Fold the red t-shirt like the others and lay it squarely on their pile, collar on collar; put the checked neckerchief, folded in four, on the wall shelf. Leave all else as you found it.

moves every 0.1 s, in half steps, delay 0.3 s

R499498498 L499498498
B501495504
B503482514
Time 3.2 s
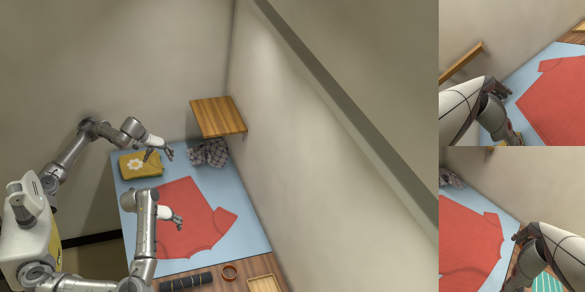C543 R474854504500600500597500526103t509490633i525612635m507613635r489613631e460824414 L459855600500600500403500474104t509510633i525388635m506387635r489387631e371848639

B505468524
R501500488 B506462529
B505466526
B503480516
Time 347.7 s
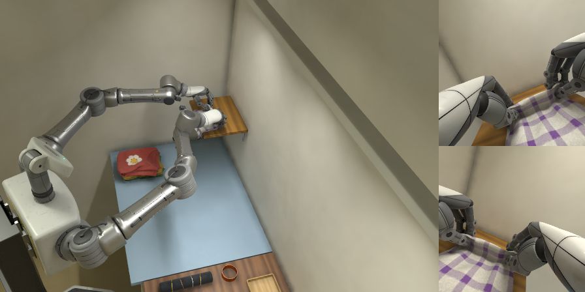C543 R526816628526584547585456531000t518547632i528560635m506562636r489554631e490787505 L515816655549587494418544463000t518452633i518438636m506443634r489446632e387788617

Rt503527486 Lt503472485
Rt503527486 Lt503472485
Rt503527486 Lt503472485
Rt503527486 Lt503472485
Rt503527486 Lt503472485
Rt503527486 Lt503472485 B502504497
Rt503527486 Lt503472485 B507515488
Rt503527486 Lt503472485 B513529477
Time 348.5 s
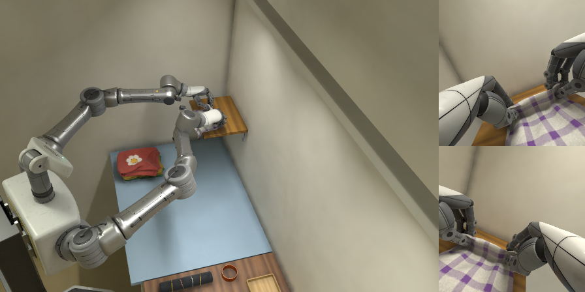C543 R526816628526584547585456531000t518547632i528560635m506562636r489554631e490787505 L516816654549587494418544463000t518452633i518438636m506443634r489446632e387788617

Rt503527486 Lt503472485 B518540469
Rt503527486 Lt503472485 B520543467
Rt503527486 Lt503472485 B518539470
Rt503527486 Lt503472485 B512527479
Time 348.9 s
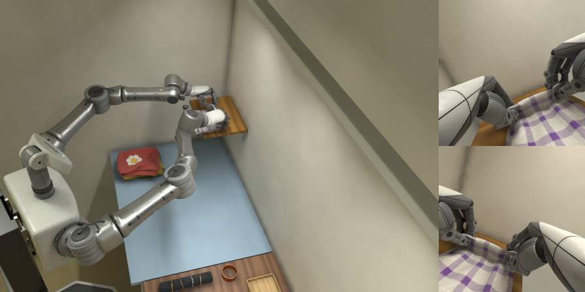C543 R532815629529584546586456525000t518547632i528560635m506562636r489554631e489788509 L524815656549587491416544468000t518452633i518438636m506443634r489446632e393789627

Rt503527486 Lt503472485
Rt503527486 Lt503472485
Rt503527486 Lt503472485
Rt503527486 Lt503472485
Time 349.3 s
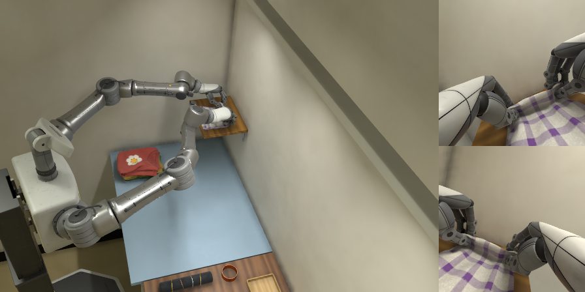C543 R539817633532584543588456520000t518547632i528560635m506562636r489554631e488787514 L532817661548587487414544473000t518452633i518438636m506443634r489446632e399788637

Rt503527486 Lt503472485
Rt503527486 Lt503472485
Rt503527486 Lt503472485
Rt503527486 Lt503472485
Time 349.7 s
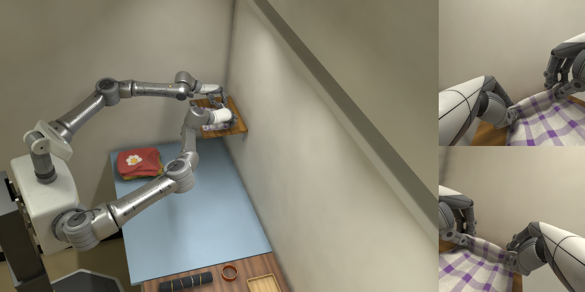C543 R539815630532584544588456520000t518547632i528560635m506562636r489554631e488787513 L532815658548587488414544474000t518452633i518438636m506443634r489446632e399788637

Rt503527486 Lt503472485
Rt503527486 Lt503472485
Rt503527486 Lt503472485
Rt503527486 Lt503472485
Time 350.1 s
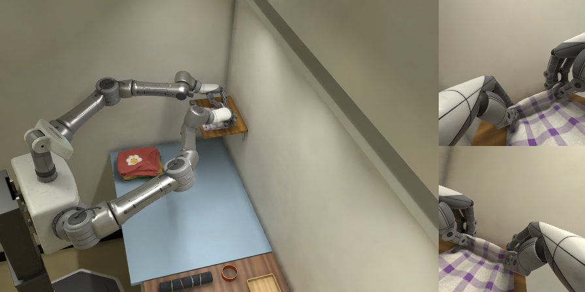C543 R539816631532584544588456520000t518547632i528560635m506562636r489554631e488787514 L531815659548587488414544473000t518452633i518438636m506443634r489446632e399788637

R503500497t503527486 L498500496t503472485
R505500496t503527486 L500500496500498500500t503472485
R507502497502498499500t503527486 L503502497t503472485
R510502498t503527486 L505504496502498499500t503472485
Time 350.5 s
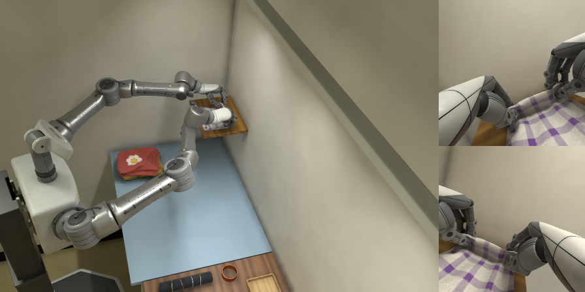C543 R539816631532584544588456520000t518547632i528560635m506562636r489554631e488787514 L531816659548587488414544473000t518452633i518438636m506443634r489446632e399788637

R511504500502496499500t503527486 L505506498502496499500t503472485
R509506500t503527486 L506506499t503472485
R509506500499498498500t503527486 L506504499501498497500t503472485
R510504502499496498500t503527486 L507506497501496497500t503472485
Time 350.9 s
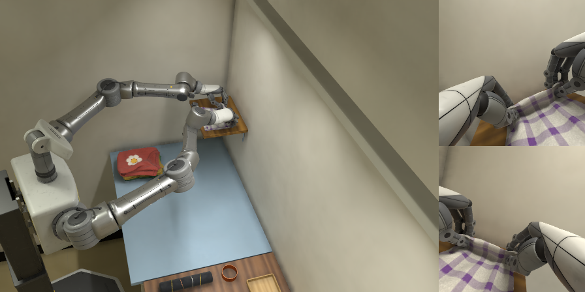C543 R541817632531584545587456521000t518547632i528560635m506562636r489554631e488789514 L533817660549587489415544472000t518452633i518438636m506443634r489446632e400789636

R509504500t503527486 L505506498t503472485
R510504498502498499500t503527486 L505506498t503472485
R508504499502498499500t503527486 L504504498500498500500t503472485
R505502498t503526487m500488495 L503502497t503473486
